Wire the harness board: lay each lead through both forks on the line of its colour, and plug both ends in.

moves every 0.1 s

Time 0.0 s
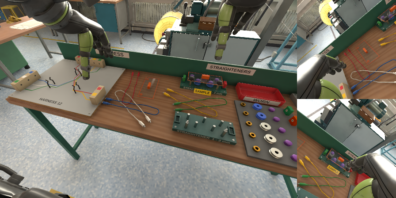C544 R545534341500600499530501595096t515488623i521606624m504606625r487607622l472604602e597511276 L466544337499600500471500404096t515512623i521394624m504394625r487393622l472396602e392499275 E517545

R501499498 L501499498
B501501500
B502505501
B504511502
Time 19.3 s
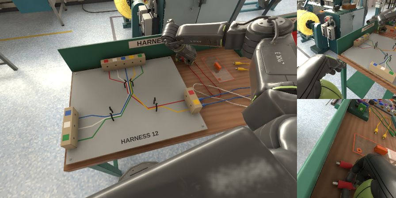C556 R548621394499598518600500509004t517533606i518560608m506543574r490540566l479539560e577550336 L359553280559580487470507405096t515512623i521394624m504394625r487393622l472396602e372526209 E477557

Rt500498500i500499500
Rt501507496i501493495m500500498r500500498l500500499
Rt502517490i503485489m500500497r500500497l500500497
Rt503523485i505480485m500500497r500500497
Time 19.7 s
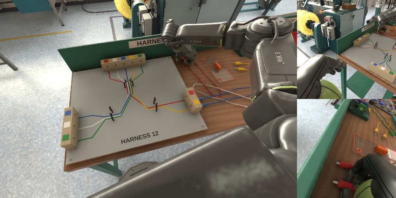C556 R548621394499598518600500509001t518535605i519557606m506544573r490540565l479540559e577550336 L359553280559580487470507405096t515512623i521394624m504394625r487393622l472396602e372526209 E477557

Rt503520487i504482487m500500497r500500497l501500497
R501496500t503522487i504480487m500500497r500500497
R501489500t502518490i503483490m500500497r500500497l501501498
R502478499t502513493i503486493m500500497r500500497l500500498
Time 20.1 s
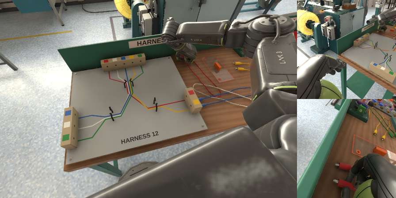C556 R548618394499598518600500509000t518536605i519557607m506544568r490540561l479540555e578549336 L359553280559580487470507405096t515512623i521394624m504394625r487393622l472396602e372526209 E477557

R503464498501499501500t501509495i502490495m500500497l500500498
R503453498503497501500t501508495i502490495m500500497r500501497l500500498
R504444497504496500500m500500497l500501498
R505440496504495500500e514475491
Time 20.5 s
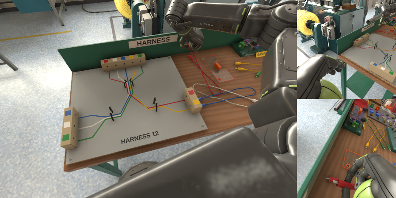C556 R549596393497598522599500514000t518535605i520557607m506544565r490541558l479541553e583542334 L359553280559580487470507405096t515512623i521394624m504394625r487393622l472396602e371526209 E477557

R505439496503494501500t501512494i501488494m500501498r500501498l500501498e512475491
R505440496501494500500t501513493i501487493e509475491
R506440496501494500500t502514492i502486492r499501499l500501499e506466489
R506440496500494500500t502516491i502485491m500501499r499502499e504459486
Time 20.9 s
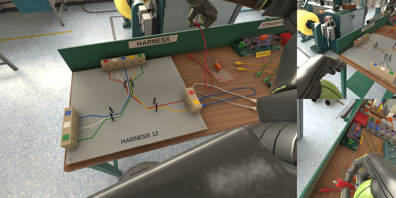C556 R550574392494597524598500522000t518535605i520557607m506545563r490541556l478541551e588529329 L359553280559580487470507405096t515512623i521394624m504394625r487393622l472396602e371526209 E477557

R506439496500494500500e501462486
R505439495500494499500t502516492e499466486
R505439495500494499500e497470487
R505439496500494500500e496470486
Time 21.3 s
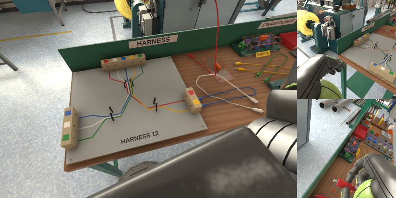C556 R552544391492597523595500532001t518536606i519557607m506545563r490543556l478542551e588513323 L359553280559580487470507405096t515512623i521394624m504394625r487393622l472396602e371526209 E477557

R506440496501494500500e494472486
R506439496502494501500e494476487
R506440495504494502500t502517490i504484490
R505440495506494503500t502519488i504482488
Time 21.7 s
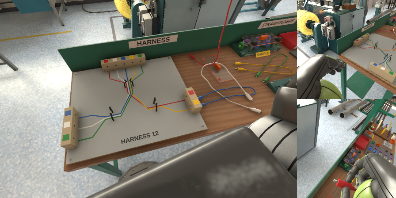C556 R554517389488596526591501541000t518536605i519557607m506545563r490543556l478542551e586503317 L359553280559580487470507405096t515512623i521394624m504394625r487393622l472396602e371526209 E477557

R506440496509494503500t503521487i505480486
R506442496510494504500t503523485i505478484
R505444495510494505500
R505448496509494505500
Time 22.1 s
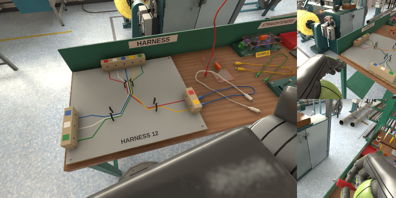C556 R555492388479590537587500549000t518536605i519557607m506545563r490543556l478542551e584496312 L359553280559580487470507405096t515512623i521394624m504394625r487393622l472396602e371526209 E477557

R505453497507495504500
R504460497504496502500
R503467497503496501500
R502476498502497501500
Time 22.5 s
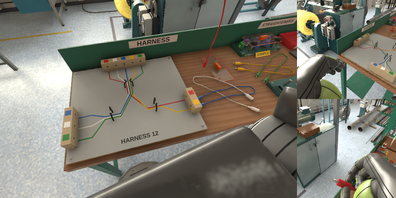C556 R556477388473587541584500554000t518536606i519557608m506545563r490543556l478542551e577489309 L359553281559580487470507405096t515512623i521394624m504394625r487393622l472396602e371526209 E477557

R503484498501498501500
R503491499
R503496499501500500500
hold
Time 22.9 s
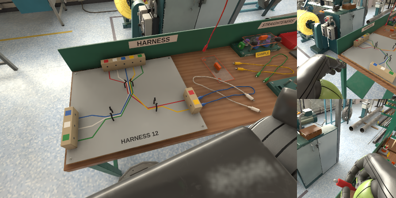C556 R556472387472587541583500556000t518536606i519557608m506545563r490543556l478542551e574487309 L359553281559580487470507405096t515512623i521394624m504394625r487393622l472396602e371526209 E477557

hold
hold
hold
hold
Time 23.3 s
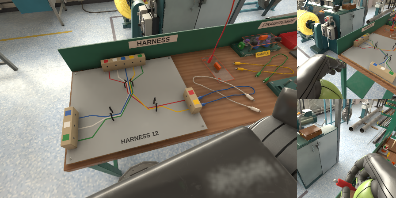C556 R557472387472587542583500556000t518536606i519557608m506545563r490543556l478542551e574487308 L359553280559580487470507405096t515512623i521394624m504394625r487393622l472396602e371526209 E477557

hold
hold
hold
hold
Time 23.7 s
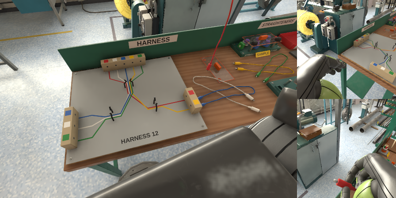C556 R557472387472587542583500556000t518536606i519557608m506545563r490543556l478542551e574487309 L359553280559580487470507405096t515512623i521394624m504394625r487393622l472396602e371526209 E477557

hold
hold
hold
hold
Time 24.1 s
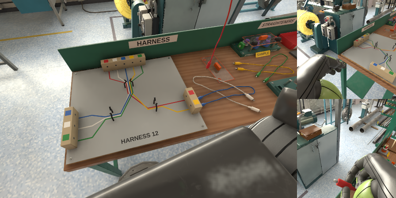C556 R557472387472587541583500556000t518536606i519557608m506545563r490543556l478542551e574487309 L359553280559580487470507405096t515512623i521394624m504394625r487393622l472396602e371526209 E477557

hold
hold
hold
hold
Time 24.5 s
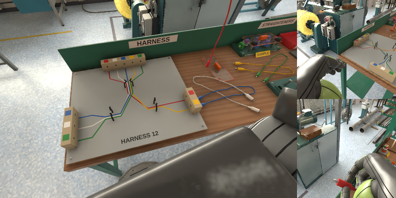C556 R557472387472587541583500556000t518536606i519557608m506545563r490543556l478542551e574487309 L359553280559580487470507405096t515512623i521394624m504394625r487393622l472396602e371526209 E477557

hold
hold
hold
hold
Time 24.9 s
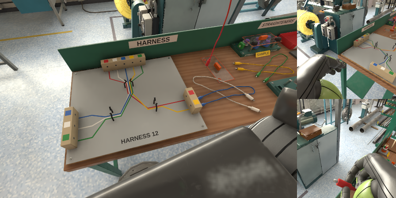C556 R557472387472587541583500556000t518536606i519557608m506545563r490543556l478542551e574487309 L359553280559580487470507405096t515512623i521394624m504394625r487393622l472396602e371526209 E477557

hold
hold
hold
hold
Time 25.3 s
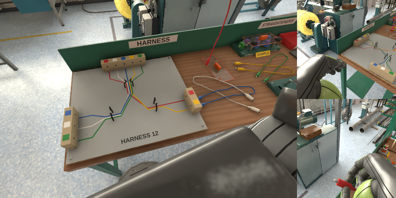C556 R557472387472587541583500556000t518536606i519557608m506545563r490543556l478542551e574487309 L359553280559580487470507405096t515512623i521394624m504394625r487393622l472396602e371526209 E477557

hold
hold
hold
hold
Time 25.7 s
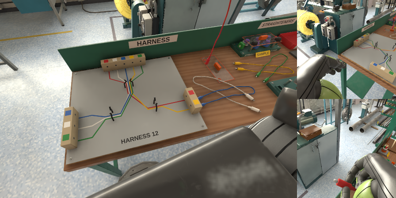C556 R557472387472587541583500556000t518536606i519557608m506545563r490543556l478542551e574487309 L359553280559580487470507405096t515512623i521394624m504394625r487393622l472396602e371526209 E477557

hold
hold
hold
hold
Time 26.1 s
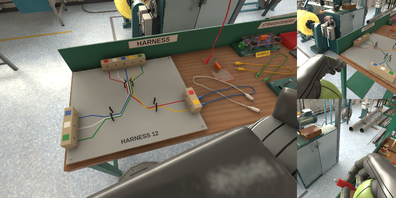C556 R557472387472587541583500556000t518536606i519557608m506545563r490543556l478542551e574487309 L359553280559580487470507405096t515512623i521394624m504394625r487393622l472396602e371526209 E477557

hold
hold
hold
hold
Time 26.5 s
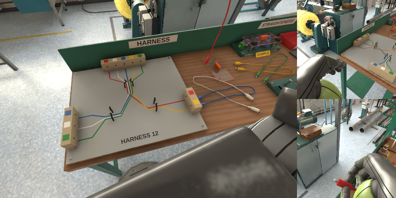C556 R557472387472587541583500556000t518536606i519557608m506545563r490543556l478542551e574487309 L359553280559580487470507405096t515512623i521394624m504394625r487393622l472396602e371526209 E477557

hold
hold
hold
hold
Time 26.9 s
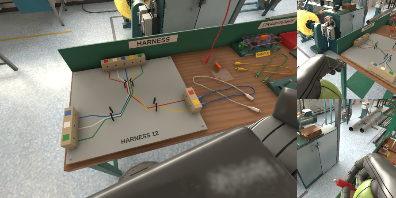C556 R557472387472587541583500556000t518536606i519557608m506545563r490543556l478542551e574487309 L359553280559580487470507405096t515512623i521394624m504394625r487393622l472396602e371526209 E477557

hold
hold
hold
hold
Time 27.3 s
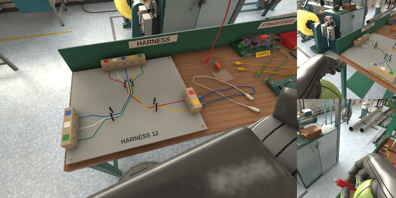C556 R557472387472587541583500556000t518536606i519557608m506545563r490543556l478542551e574487309 L359553280559580487470507405096t515512623i521394624m504394625r487393622l472396602e371526209 E477557

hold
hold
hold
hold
R503500501
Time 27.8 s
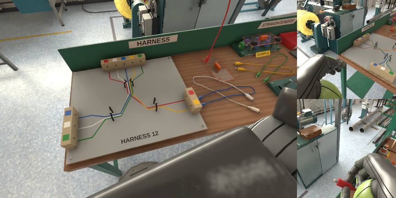C556 R557472387472587541583500556000t518536606i519557608m506545563r490543556l478542551e574487309 L359553280559580487470507405096t515512623i521394624m504394625r487393622l472396602e371526209 E477557

R504500503500499500500
R506502506501498499500
R508503509501498498500
R511504512501497497500
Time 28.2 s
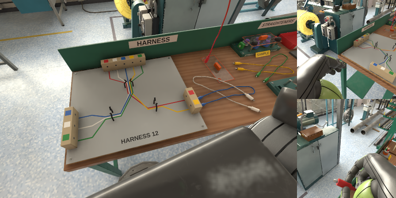C556 R559473391473587541581498558000t518536606i519557608m506545563r490543556l478542551e574488310 L359553281559580487470507405096t515512623i521394624m504394625r487393622l472396602e371526209 E477557

R511503514501497496500
R512504514501497496500
R511504514502497497500
R512504514502497497500
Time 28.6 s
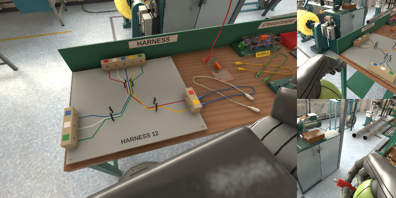C556 R563475397476588542578492562000t518536606i519557608m506545563r490543556l478542551e575490311 L359553280559580487470507405096t515512623i521394624m504394625r487393622l472396602e371526209 E477557

R512504514502496497500
R511504513502496497500
R511504513502497497500
R510505512501497497500
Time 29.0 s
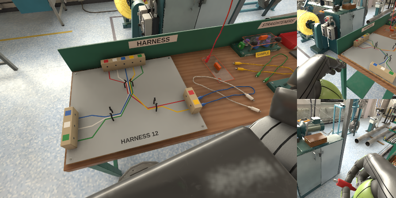C556 R568478404478588542574487566000t518536606i519557608m506545563r490543556l478542551e575492314 L359553280559580487470507405096t515512623i521394624m504394625r487393622l472396602e371526209 E477557

R506508510501496497500
R497513504501494499500
R487520497499493501500
R476528489497492503500
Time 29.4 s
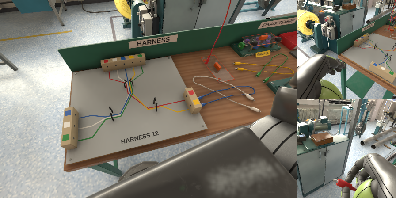C556 R565484405476588541568486572000t518536606i519557608m506545563r490543556l478542551e580496314 L359553280559580487470507405096t515512623i521394624m504394625r487393622l472396602e371526209 E477557

R467535483496490504500e526515498
R462537480495489504500
R460538479494489504500
R457537478494490503500
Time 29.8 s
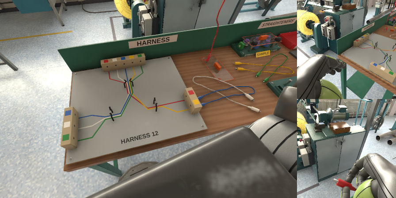C556 R546502396464589528556496583000t518536606i519557608m506545563r490543556l478542551e590504314 L359553280559580487470507405096t515512623i521394624m504394625r487393622l472396602e371526209 E477557

R456536478495490501500
R455533476496491500500
R455533475496491498500
R455532475497492497500e493499505
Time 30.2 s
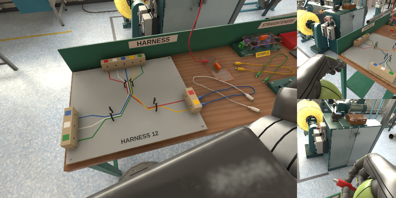C556 R526518385463591518544500590000t518536606i519557608m506545563r490543556l478542551e591507316 L359553280559580487470507405096t515512623i521394624m504394625r487393622l472396602e371526209 E477557

R456532476498492497500t502522486i505478483e491498505
R461536478499492497500e491502508
R467543482499492497500e492506510
R474549486498492498500e494509510
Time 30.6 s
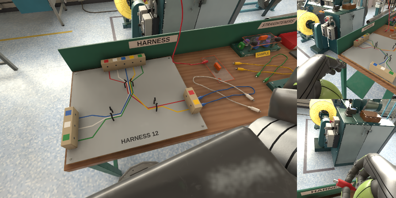C556 R510533377465593513535500594000t518536606i519557608m506545563r490543556l478542551e588508320 L359553280559580488470507405096t515512623i521394624m504394625r487393622l472396602e372526209 E477557

R479554489498493498500t502519489i504481486
R484556490499494498500t501515492i503484489m500500499r500501499l500500499
R485557488500494497500t501513494i503486491
R488556483499494497500t501511495i502487492
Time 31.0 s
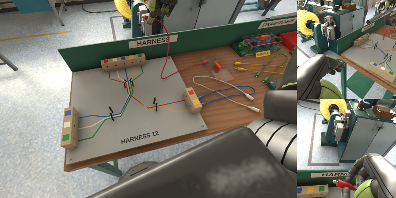C556 R501561371469595508524500597001t517535606i519557608m506545562r490544555l478542550e585514325 L359553280559580487470507405096t515512623i521394624m504394625r487393622l472396602e371526209 E477557

R491554478499494498500e495513509
R495554474500495498500t501512494m500500501r500500501l501500501e496512508
R495552470500495498500e493514510
R492548466499495499500e486513512
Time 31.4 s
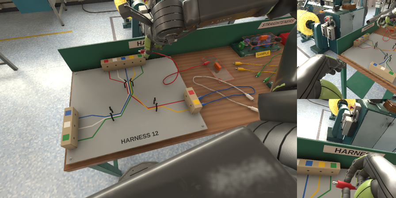C556 R498584359471596504516500599001t517535606i520556608m506545562r490543556l478542551e583520329 L359553280559580488470507405096t515512623i521394624m504394625r487393622l472396602e371526209 E477557

R487540463499496499500
R480531460500498498500
R474523458500501498500
R472514460499509499500
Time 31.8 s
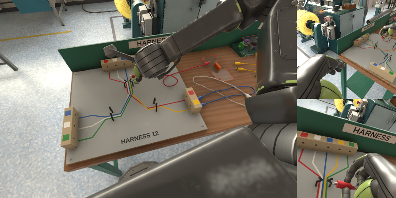C556 R488597342474596504516500599001t517535606i520556608m506545563r490543556l478542551e567524336 L359553280559580487470507405096t515512623i521394624m504394625r487393622l472396602e371526209 E477557

R473508464499517500500t503514493i501486491
R475505468499525500500t503516491i501484489
R479503473499531500500t504518489i503482487e429506496
R483501477499531500500t504521487i504481486
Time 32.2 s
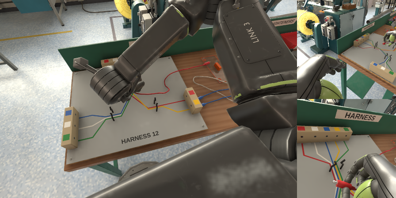C556 R478599329478597513553500585001t518535606i519556607m506545563r490543556l478542551e537525338 L360553281559580487470507405096t515512623i521394624m504394625r487393622l472396602e372526209 E477557

R486500481500527501500t504523485i504479484e452500488
R490499486500520501500t503524485e466494488
R494499491500512500500t503523485i505478483e478496491
R498499496499505500500e491498496
